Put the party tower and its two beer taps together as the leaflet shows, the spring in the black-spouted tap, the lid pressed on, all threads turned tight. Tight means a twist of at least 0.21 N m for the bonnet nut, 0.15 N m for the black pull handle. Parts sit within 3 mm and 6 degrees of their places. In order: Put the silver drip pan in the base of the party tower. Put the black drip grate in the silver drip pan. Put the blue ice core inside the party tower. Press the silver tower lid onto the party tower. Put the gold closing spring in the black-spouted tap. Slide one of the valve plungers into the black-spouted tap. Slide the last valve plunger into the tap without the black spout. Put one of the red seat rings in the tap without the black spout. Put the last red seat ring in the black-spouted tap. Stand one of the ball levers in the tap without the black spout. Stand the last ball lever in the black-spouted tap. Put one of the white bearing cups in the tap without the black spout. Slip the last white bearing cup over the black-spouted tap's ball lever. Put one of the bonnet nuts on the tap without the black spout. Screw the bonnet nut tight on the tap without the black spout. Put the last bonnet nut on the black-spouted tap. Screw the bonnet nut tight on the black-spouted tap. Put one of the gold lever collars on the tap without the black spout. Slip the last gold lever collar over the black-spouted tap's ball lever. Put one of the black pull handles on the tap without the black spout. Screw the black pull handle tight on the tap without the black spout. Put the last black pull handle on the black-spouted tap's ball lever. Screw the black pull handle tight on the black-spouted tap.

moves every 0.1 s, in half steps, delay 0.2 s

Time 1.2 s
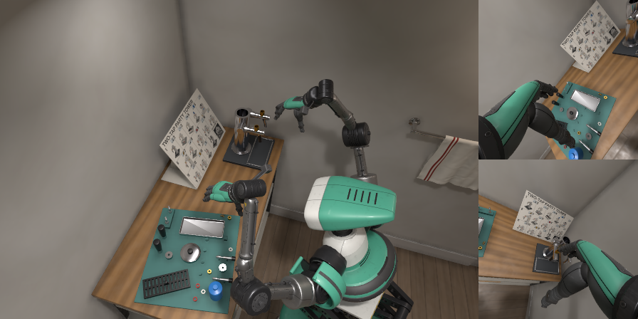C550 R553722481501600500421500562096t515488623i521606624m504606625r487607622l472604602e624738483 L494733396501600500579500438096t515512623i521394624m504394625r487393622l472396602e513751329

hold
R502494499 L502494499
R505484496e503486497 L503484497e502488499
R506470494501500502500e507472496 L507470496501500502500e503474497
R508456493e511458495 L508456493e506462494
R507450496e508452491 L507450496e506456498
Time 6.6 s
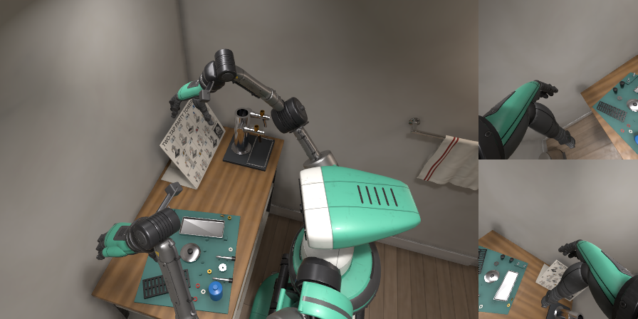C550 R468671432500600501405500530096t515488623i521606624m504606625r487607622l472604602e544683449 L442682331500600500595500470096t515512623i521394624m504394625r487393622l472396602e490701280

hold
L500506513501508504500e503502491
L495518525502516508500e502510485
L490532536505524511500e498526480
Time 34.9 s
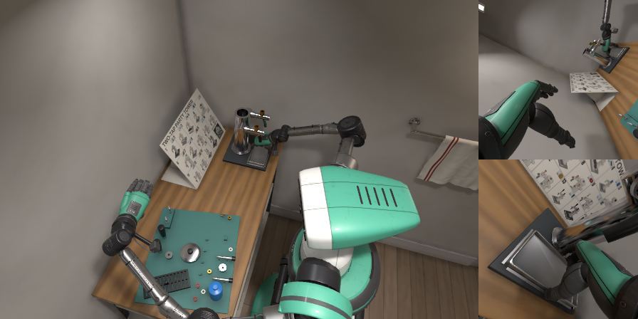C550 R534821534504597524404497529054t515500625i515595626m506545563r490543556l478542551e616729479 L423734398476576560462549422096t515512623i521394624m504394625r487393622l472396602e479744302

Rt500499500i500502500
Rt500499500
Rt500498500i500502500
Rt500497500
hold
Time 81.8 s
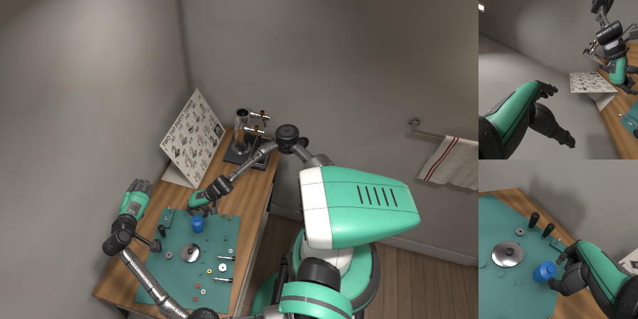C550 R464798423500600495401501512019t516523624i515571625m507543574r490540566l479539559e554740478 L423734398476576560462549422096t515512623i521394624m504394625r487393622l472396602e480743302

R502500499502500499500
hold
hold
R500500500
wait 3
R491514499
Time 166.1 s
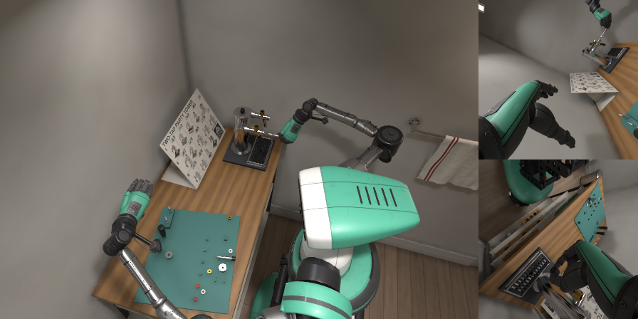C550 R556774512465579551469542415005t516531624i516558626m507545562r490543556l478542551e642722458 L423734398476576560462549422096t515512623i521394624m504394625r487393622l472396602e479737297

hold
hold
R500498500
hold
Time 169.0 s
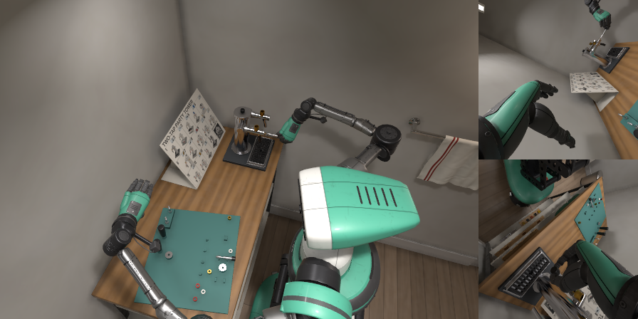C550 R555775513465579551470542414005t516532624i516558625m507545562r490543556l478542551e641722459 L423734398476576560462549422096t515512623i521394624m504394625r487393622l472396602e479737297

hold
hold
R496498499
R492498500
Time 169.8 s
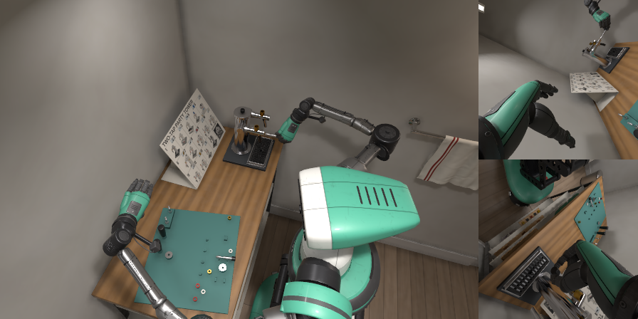C550 R554775513466579551470542414005t515532624i516558625m507545562r490543556l478542551e640722460 L423734398476576560462549422096t515512623i521394624m504394625r487393622l472396602e479737297

R489498504
R502498499
hold
hold
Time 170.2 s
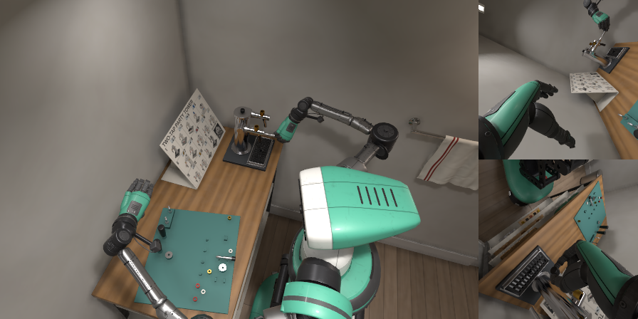C550 R553775514466579550470542414005t515531624i516558625m507545562r490543556l478542551e639722462 L423734398476576560461549422096t515512623i521394624m504394625r487393622l472396602e479737297

hold
hold
hold
R505498496
R511500496
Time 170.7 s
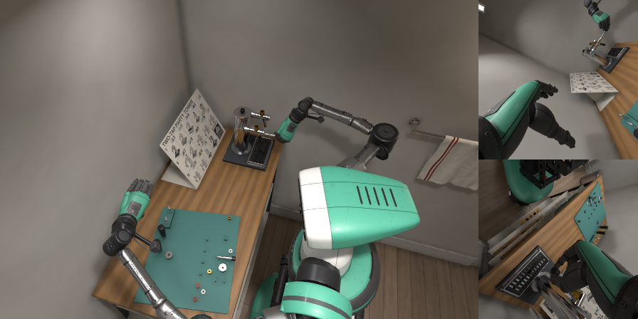C550 R553775514465579551470542414005t515531624i516558625m507545562r490543556l478542551e639722461 L423734398476576560462549422096t515512623i521394624m504394625r487393622l472396602e479737297

R513500496
R511500496
R508498498
hold
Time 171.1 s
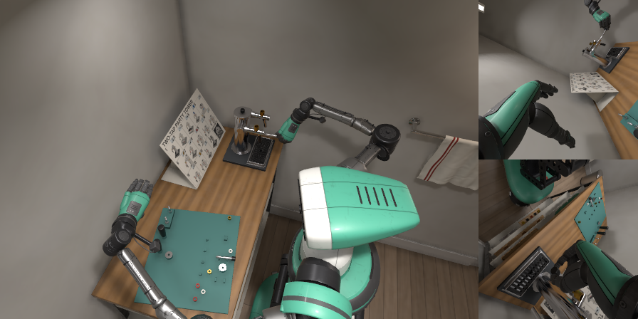C550 R555775513465579551470542414005t514531624i516558625m507545562r490543556l478542551e640722460 L423734398476576560462549422096t515512623i521394624m504394625r487393622l472396602e479737297

R502500499
hold
hold
hold
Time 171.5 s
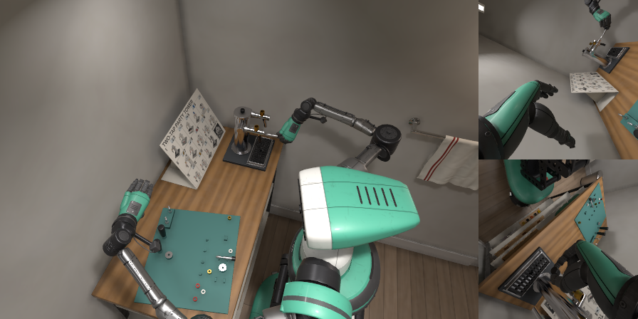C550 R555775513465579551470542414005t514531624i516558625m507545562r490543556l478542551e641722459 L423734398476576560462549422096t515512623i521394624m504394625r487393622l472396602e479737297

hold
R499498498501502502500
R499498498501506504500
R501500497501506504500
R501500497501506502500
Rt502516495i502486495
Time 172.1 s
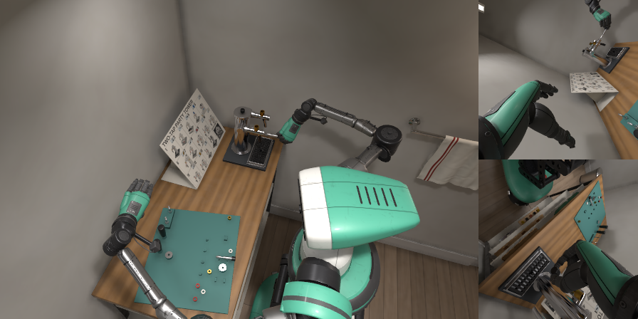C550 R555775513466578552467542415005t514531624i516558625m507545562r490543556l478542551e641722458 L423734398476576560462549422096t515512623i521394624m504394625r487393622l472396602e479737297

hold
hold
hold
hold
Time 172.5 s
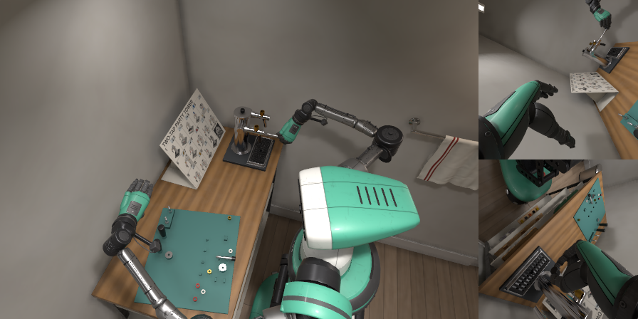C550 R556775512466578553466542416005t515531624i516558625m507545562r490543556l478542551e642721458 L423734398476576560462549422096t515512623i521394624m504394625r487393622l472396602e479737297

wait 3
R497498499
R496498499
R492498500
R488500502
R486500502
R489498504
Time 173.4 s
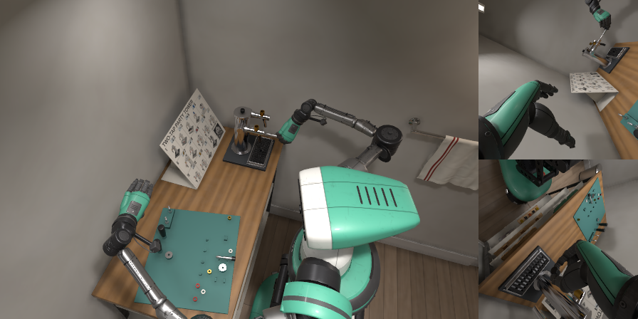C550 R554775513466578553466542416005t515531624i516558625m507545562r490543556l478542551e642721458 L423734398476576560462549422096t515512623i521394624m504394625r487393622l472396602e479737297

R491498505
R490498503
R500498500
hold
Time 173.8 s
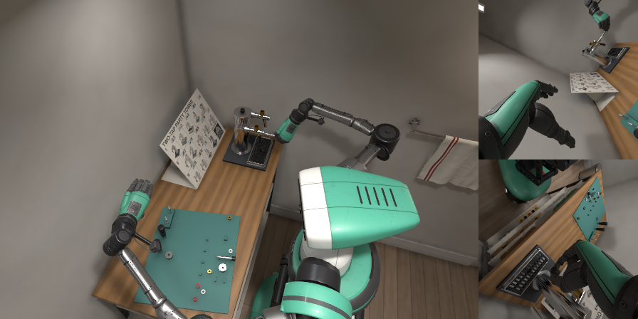C550 R552775513467578552466542416005t515531624i516558625m507545562r490543556l478542551e640721460 L423734398476576560462549422096t515512623i521394624m504394625r487393622l472396602e479737297

R500500500
hold
hold
hold
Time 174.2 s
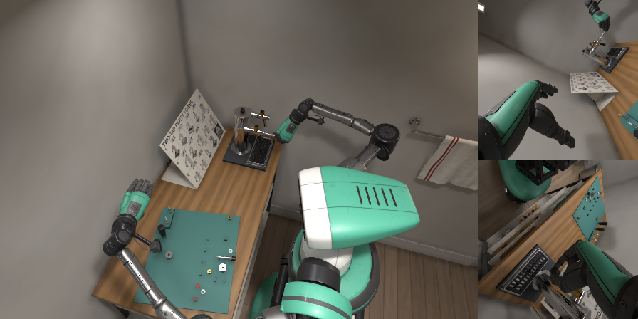C550 R552775513466578553466542416005t515531624i516558625m507545562r490543556l478542551e640721460 L423734398476576560462549422096t515512623i521394624m504394625r487393622l472396602e479737297

hold
R507500496
R513500494
R515498495
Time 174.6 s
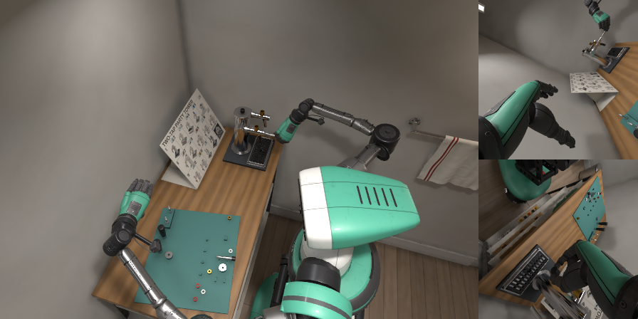C550 R552775513466578553466542416005t515531624i516558625m507545562r490543556l478542551e640721460 L423734398476576560462549422096t515512623i521394624m504394625r487393622l472396602e479737297

R513498496
R508500498
R504500499
hold
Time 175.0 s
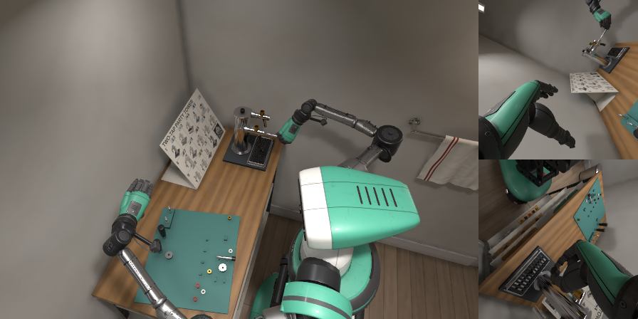C550 R555775512466578553466542416005t515531624i516558625m507545562r490543556l478542551e642721458 L423734398476576560462549422096t515512623i521394624m504394625r487393622l472396602e479737297

hold
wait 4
R503498501500498500500
hold
R501498502500498500500
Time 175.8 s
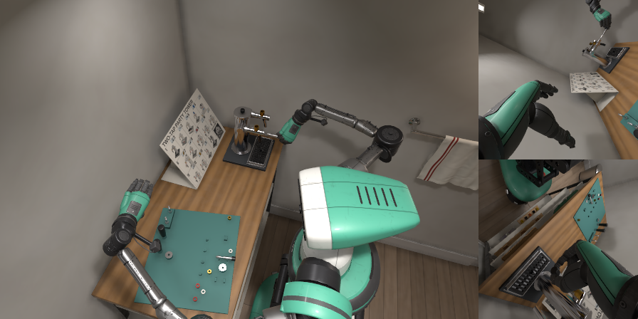C550 R555775512466578553466542416005t515531624i516558625m507545562r490543556l478542551e642721458 L423734398476576560462549422096t515512623i521394624m504394625r487393622l472396602e479737297

hold
hold
hold
hold
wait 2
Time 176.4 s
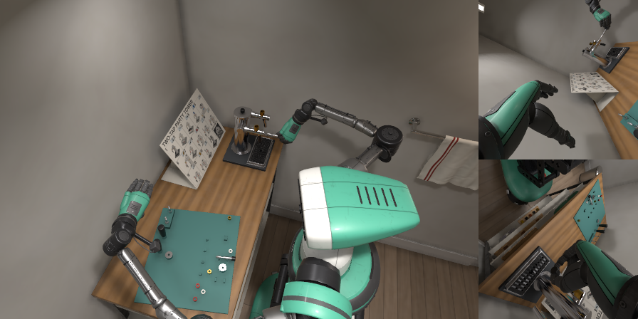C550 R556775513466578552467542415005t515531624i516558625m507545562r490543556l478542551e642722458 L423734398476576560462549422096t515512623i521394624m504394625r487393622l472396602e479737297

hold
R501500502
hold
R497500503
R493500504
R489498505
R489498504
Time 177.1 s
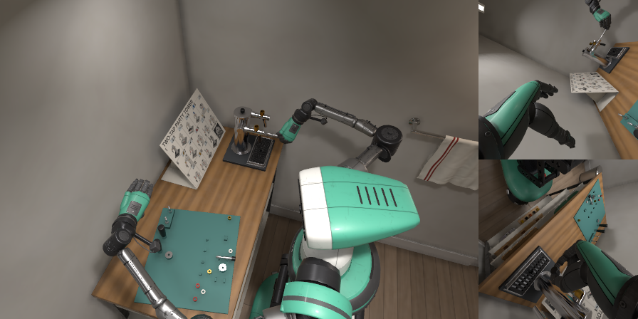C550 R555775513466578552467542415005t515531624i516558625m507545562r490543556l478542551e642722458 L423734398476576560462549422096t515512623i521394624m504394625r487393622l472396602e479737297

R488498502
R488500502
R489500504
hold
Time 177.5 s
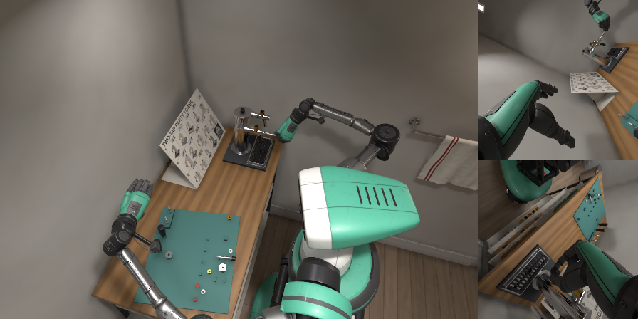C550 R553775514466578552467542415005t515531624i516558625m507545562r490543556l478542551e640722460 L423734398476576560462549422096t515512623i521394624m504394625r487393622l472396602e479737297

hold
hold
R487498504
R473498506
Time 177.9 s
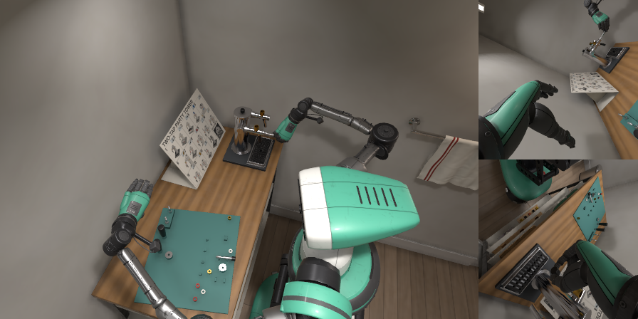C550 R552775514466578552467542415005t515531624i516558625m507545562r490543556l478542551e639722461 L423734398476576560462549422096t515512623i521394624m504394625r487393622l472396602e479737297

R465500509
R466500511t503516495
R466498511
R467498508
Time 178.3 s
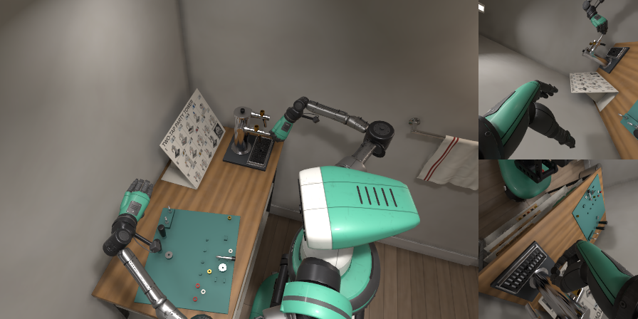C550 R547775516466578552467542415005t515531624i516558625m507545562r490543556l478542551e636722464 L423734398476576560462549422096t515512623i521394624m504394625r487393622l472396602e479737297

R469498508
R473498508
R479498506
R487500504
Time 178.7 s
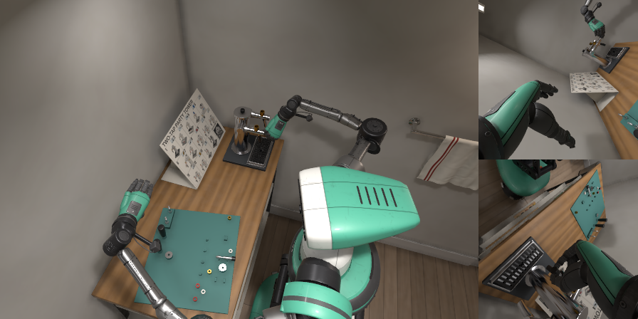C550 R540775518466578552467542415005t515532624i516558625m507545562r490543556l478542551e631723469 L423734398476576560462549422096t515512623i521394624m504394625r487393622l472396602e479737297

R492500502
hold
hold
hold
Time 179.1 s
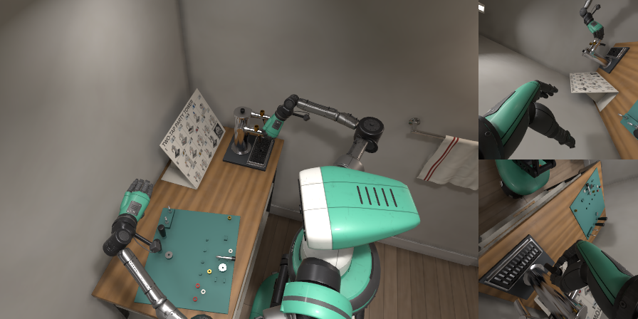C550 R538775519466578552467542415005t515532624i516558625m507545562r490543556l478542551e629723471 L423734398476576560461549422096t515512623i521394624m504394625r487393622l472396602e479737297

hold
hold
hold
hold
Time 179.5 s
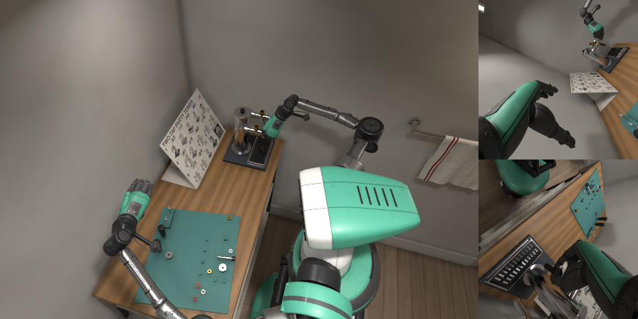C550 R538775519466578552467542415005t515532624i516558625m507545562r490543556l478542551e628723471 L423734398476576560462549422096t515512623i521394624m504394625r487393622l472396602e479737297

hold
hold
hold
hold
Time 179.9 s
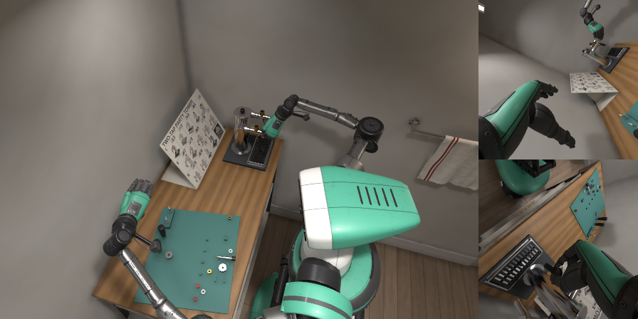C550 R538775519466578552467542415005t515532624i516558625m507545562r490543556l478542551e628723471 L423734398476576560462549422096t515512623i521394624m504394625r487393622l472396602e479737297

hold
hold
hold
hold
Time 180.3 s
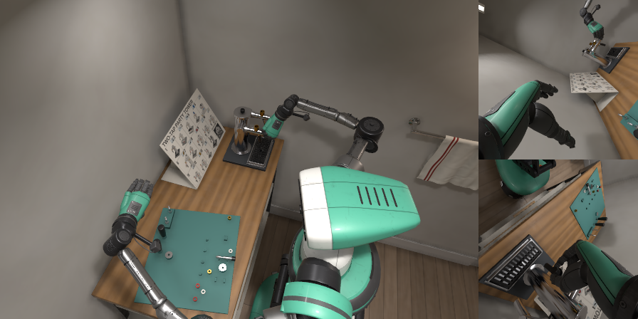C550 R538775519466578552467542415005t515532624i516558625m507545562r490543556l478542551e628723471 L423734398476576560462549422096t515512623i521394624m504394625r487393622l472396602e479737297

hold
hold
hold
hold
